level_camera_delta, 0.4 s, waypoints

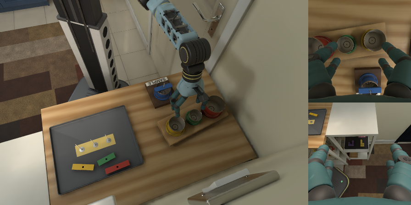R -732 485 365, 30 65 -70, -93 5 -35, 112, tips 19 -66 131, 19 66 131, -19 66 131, -19 -66 131. L 161 594 284, 11 94 -32, -95 0 -32, 82, tips 19 49 131, 19 -49 131, -19 -49 131, -19 49 131. Base. Camera 734, 6 89 45, 100 -6 0

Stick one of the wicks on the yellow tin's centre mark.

R500500500 L342504442496525500501t500501500i500499500m500500500r500500500 B500500500
